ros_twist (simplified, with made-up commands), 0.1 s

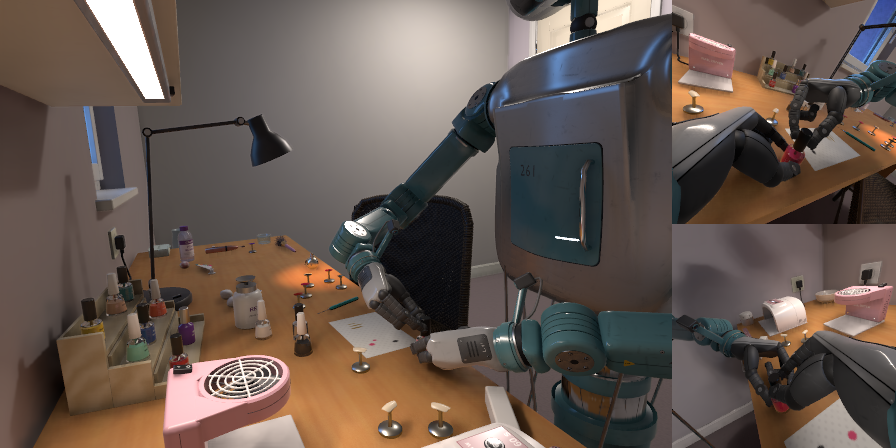R 384 -4 59, -61 49 -62, 63 78 0, 4, tips 15 31 124, 16 55 125, 7 45 63. L 377 7 21, 0 -88 -47, -100 0 0, 10, tips 15 -29 124, 16 -64 125, 7 -45 63. Camera 668 566 339, -25 -95 -17, -96 26 -5

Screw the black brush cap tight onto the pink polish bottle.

right_twist: {linear: {x: -0.004, y: -0.001, z: 0.000}, angular: {x: 0.00, y: 0.00, z: -0.66}}
right_gripper: {position: 0.000}
right_thumb: {thumb_x: 0.000, thumb_y: 0.000, thumb_z: 0.000}
right_index: {index_x: 0.000, index_y: 0.000, index_z: 0.000}
right_middle: {middle_x: 0.000, middle_y: 0.000, middle_z: 0.000}
left_twist: {linear: {x: 0.000, y: 0.000, z: 0.000}, angular: {x: 0.00, y: 0.00, z: 0.00}}
left_gripper: {position: 0.000}
left_thumb: {thumb_x: 0.000, thumb_y: 0.000, thumb_z: 0.000}
left_index: {index_x: 0.000, index_y: 0.000, index_z: 0.000}
left_middle: {middle_x: 0.000, middle_y: 0.000, middle_z: 0.000}
